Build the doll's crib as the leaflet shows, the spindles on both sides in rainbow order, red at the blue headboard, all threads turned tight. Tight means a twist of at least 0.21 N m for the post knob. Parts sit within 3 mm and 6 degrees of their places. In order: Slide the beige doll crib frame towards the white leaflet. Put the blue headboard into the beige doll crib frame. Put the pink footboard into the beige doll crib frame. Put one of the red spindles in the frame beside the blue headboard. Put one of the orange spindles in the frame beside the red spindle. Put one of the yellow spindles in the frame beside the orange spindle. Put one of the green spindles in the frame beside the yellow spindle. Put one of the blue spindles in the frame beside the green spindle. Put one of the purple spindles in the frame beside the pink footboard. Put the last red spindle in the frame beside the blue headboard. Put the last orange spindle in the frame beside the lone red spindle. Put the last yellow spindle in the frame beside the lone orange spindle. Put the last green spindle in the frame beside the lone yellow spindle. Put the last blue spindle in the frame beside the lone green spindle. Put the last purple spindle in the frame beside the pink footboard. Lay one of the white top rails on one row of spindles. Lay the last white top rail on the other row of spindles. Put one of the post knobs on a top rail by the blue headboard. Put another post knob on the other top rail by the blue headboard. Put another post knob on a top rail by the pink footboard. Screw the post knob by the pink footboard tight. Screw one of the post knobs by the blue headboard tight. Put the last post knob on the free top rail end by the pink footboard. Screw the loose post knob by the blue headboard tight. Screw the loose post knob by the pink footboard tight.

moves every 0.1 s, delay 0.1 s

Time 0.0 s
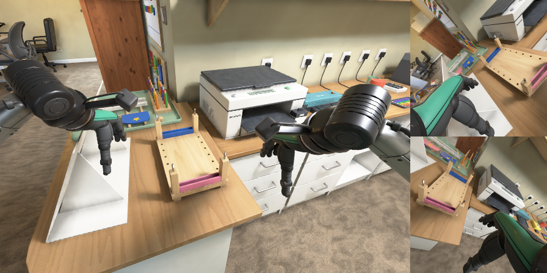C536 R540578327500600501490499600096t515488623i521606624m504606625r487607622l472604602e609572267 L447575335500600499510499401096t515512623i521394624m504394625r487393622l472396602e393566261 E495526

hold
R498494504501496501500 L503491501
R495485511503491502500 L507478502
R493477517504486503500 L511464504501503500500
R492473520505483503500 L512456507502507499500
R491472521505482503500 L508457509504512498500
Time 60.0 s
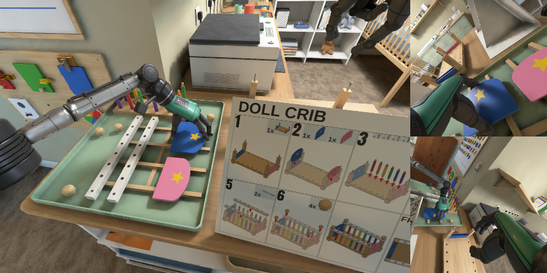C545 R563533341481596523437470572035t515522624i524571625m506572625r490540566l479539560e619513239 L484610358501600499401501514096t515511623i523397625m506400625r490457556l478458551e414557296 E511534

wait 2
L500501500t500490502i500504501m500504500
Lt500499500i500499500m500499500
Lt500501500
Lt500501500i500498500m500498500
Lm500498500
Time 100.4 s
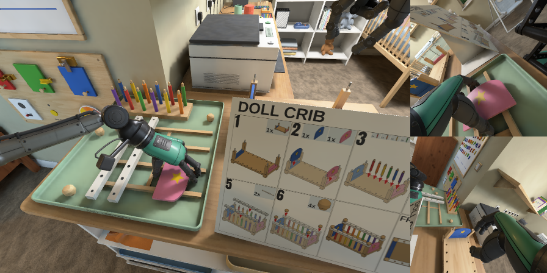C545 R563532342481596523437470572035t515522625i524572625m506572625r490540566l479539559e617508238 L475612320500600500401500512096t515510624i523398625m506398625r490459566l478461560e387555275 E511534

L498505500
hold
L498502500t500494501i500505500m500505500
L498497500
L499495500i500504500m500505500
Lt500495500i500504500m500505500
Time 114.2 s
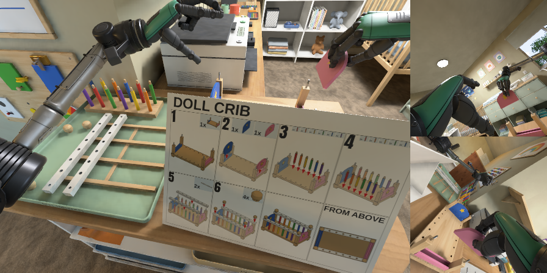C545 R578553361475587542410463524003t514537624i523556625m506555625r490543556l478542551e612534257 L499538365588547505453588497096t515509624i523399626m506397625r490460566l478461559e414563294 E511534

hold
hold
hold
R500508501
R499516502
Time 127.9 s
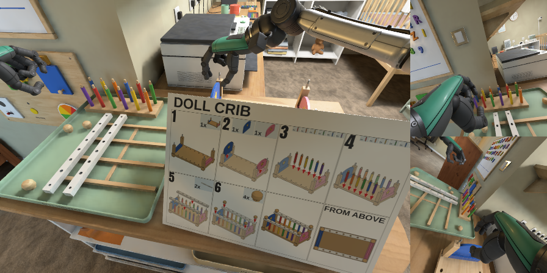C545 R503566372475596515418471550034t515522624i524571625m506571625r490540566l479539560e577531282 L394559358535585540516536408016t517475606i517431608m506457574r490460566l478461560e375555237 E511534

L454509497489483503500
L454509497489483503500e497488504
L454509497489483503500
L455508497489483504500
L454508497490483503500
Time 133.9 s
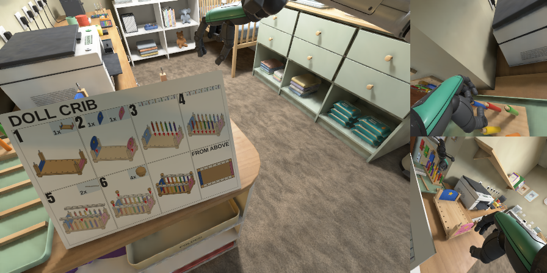C545 R501551373475596516419470550034t515522624i524571625m506571625r490540566l479539560e573525282 L322585354500600500585500448016t517475606i517431608m506457574r490460566l478461560e378530263 E511534

L506505500
R500499499 L512512500
L511518500
L505519499
L501516499
L500510500
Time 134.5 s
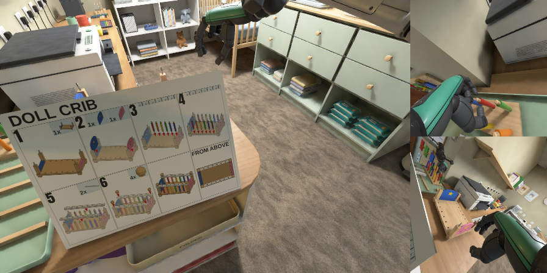C545 R501550372475596516419470550034t515522624i524571625m506571625r490540566l479539560e573525282 L326592354500600500585500448016t517475606i517431608m506457574r490460566l478461560e378532262 E511534

L500504500
L500501500
hold
hold
R500500500 Lt500498500i500503500
Lt501495500i501505500
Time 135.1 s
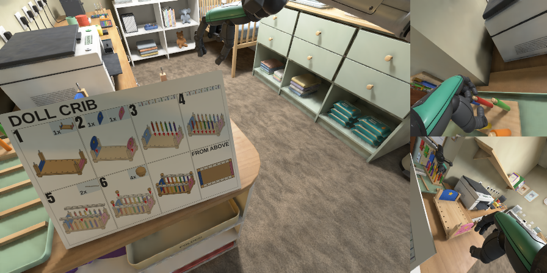C545 R501550372475596516419470550034t515522624i524571625m506571625r490540566l479539560e573525282 L326594354500600500585500448015t517474606i517432608m506457574r490460566l478461560e378532262 E511534

Li501505500
Li500505500
Li500505500
Lt500499500i501505500
Lt500498500i501505500
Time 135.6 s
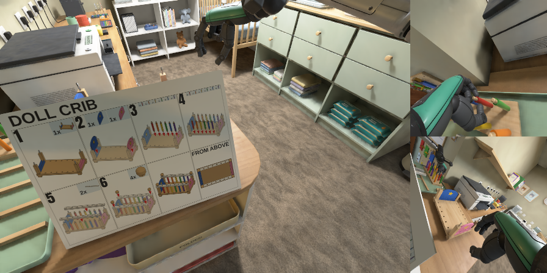C545 R501550372475596516419470550034t515522624i524571625m506571625r490540566l479539560e573525282 L326594354500600500585500448007t518470606i518439608m506457574r490460566l478461560e378532262 E511534

Lt500497500i501505500
Lt500496500i500505500
Lt500500499i500501499
Lt500498498i500503497m500500498r500500499l501500499
Lt501495497i501505496m500500497r500500497l501500497
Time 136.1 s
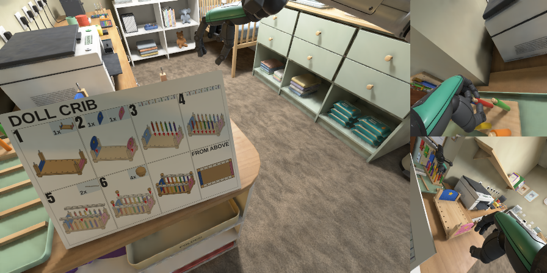C545 R501550372475596516419470550034t515522624i524571625m506571625r490540566l479539560e573525282 L326594354500600500585500448003t518468606i518443608m506457574r490460566l479461560e378532262 E511534

Lm500500497
Li501506498m500500497r500500497l501500497
Lm500500497r500500497
Lt499498499i501505498m500500497r500500497l500500498
Lm500500497r500500497l500500498
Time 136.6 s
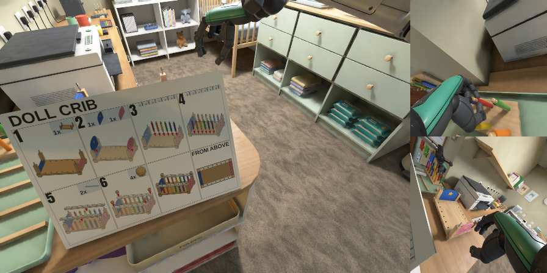C545 R501550372475596516419470550034t515522624i524571625m506571625r490540566l479539560e573525282 L326594354500600500585500448002t518466606i518442608m506457569r490460561l479461555e378532262 E511534

Lm500500497l500499498
L500498499m500500497r500499498
L500494499
L501486499m500499499r499499499l500499499
L501478499
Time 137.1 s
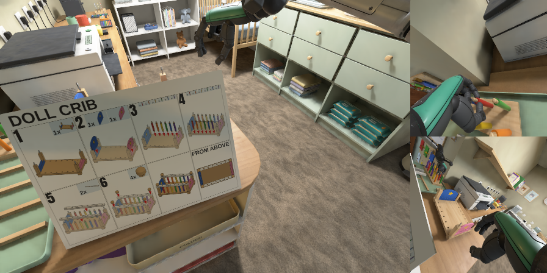C545 R501550372475596516419471550034t515522624i524571625m506571625r490540566l479539560e573525282 L326592354500600500585500448002t518466606i519442608m506456565r490459558l479460553e378532261 E511534

L501466500
L500454500r500498499
L502445501500501500500
L505443502500502500500i501506497m500500499l500500499
L514450508500506500500t500497499r500499499
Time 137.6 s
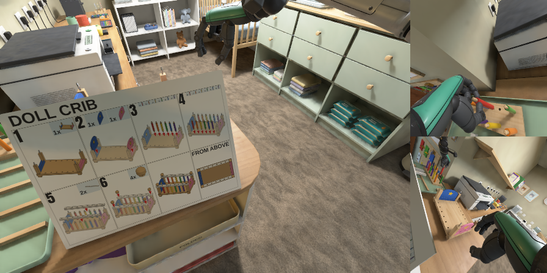C545 R501550373475596516419470550034t515522624i524571625m506571625r490540566l479539560e573525282 L327569354500600501584500446002t518466606i519442608m506456565r490458557l478459552e378528261 E511534

L526462516499512500500i501507496l500499499
L536475523499517500500t500497498m500499499
L540486527500519500500
L541492527500519500500r500500499
L542494527500519500500
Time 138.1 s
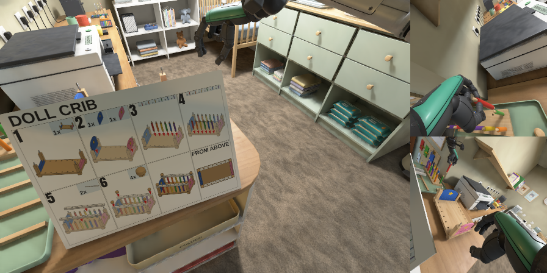C545 R501551372475596516419471550034t515522624i524571625m506571625r490540566l479539560e573525282 L343557365500600500567500426003t518466606i518442608m506455563r490457556l478458551e380522265 E511534

L542494527501519500500e507496512
L541494527501520500500
L541495527500520500500
L541494527500519500500
L542494527501519500500t500498499i501506497
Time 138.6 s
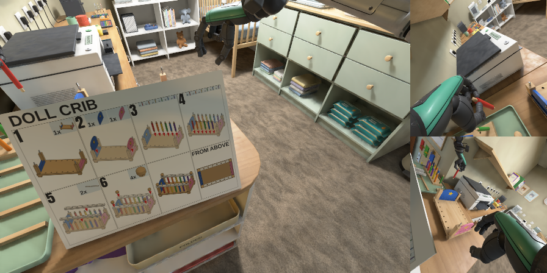C545 R501550373475596516419471550034t515522624i524571625m506571625r490540566l479539560e573525282 L364555379500600500538500408003t518466606i518442608m506455563r490457556l478458551e386519273 E511534

L541494526501519500500t500497499
L541493526501519500500t500498499
L541494527500519500500i501506496
L541496527500519500500
L541501527500520500500t500497498
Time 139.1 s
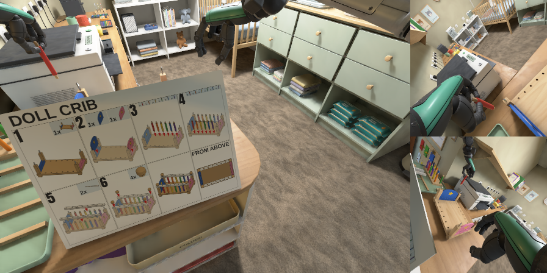C545 R501550373475596516419471550034t515522624i524571625m506571625r490540566l479539560e573525282 L385552392500600500505500400003t518466606i518442608m506455563r490457556l478458551e398516286 E511534

L536514523501517500500i501507496
L528532518501513500500
L516546511500508501500
L506552505
L501548501i501506497e493513498
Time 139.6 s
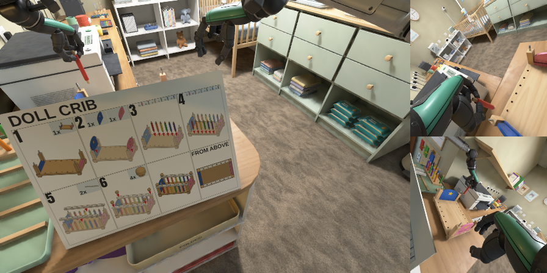C545 R501551372475596516419471550034t515522624i524571625m506571625r490540566l479539560e573525282 L398572400500600499485499401003t518466606i518442608m506455563r490457556l478458551e406524294 E511534

L499541500t500498499e495508498
Re500497499 L500529500501500500500e498505499
L500518500t500497499e499505500
L500508500e500501499
L499507498
